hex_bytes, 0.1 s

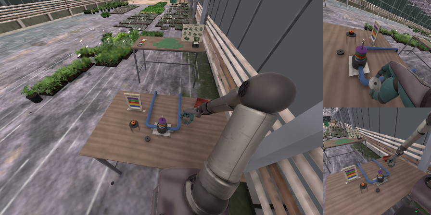R 168 645 441, -20 96 -18, -68 0 74, 21, tips 16 21 124, 16 70 125, 6 45 64, -10 42 57, -22 41 52. Base. Camera 778, 0 75 66, 100 0 0

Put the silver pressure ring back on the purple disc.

8C98BA78C821802782EF2800800800800800800800800800800800800800800800800800800
